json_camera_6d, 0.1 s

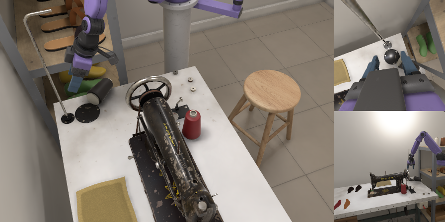R -295 -98 949, -45 62 65, -18 -77 61, 63. Camera 851, -1 -62 -78
{"arm": {"position": [-0.295, -0.098, 0.949], "rotation": [-0.874, -0.160, -0.458, -0.179, -0.772, 0.610], "gripper": 0.063}}

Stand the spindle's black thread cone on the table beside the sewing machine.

{"arm": {"position": [-0.295, -0.098, 0.950], "rotation": [-0.874, -0.160, -0.458, -0.178, -0.772, 0.610], "gripper": 0.094}}
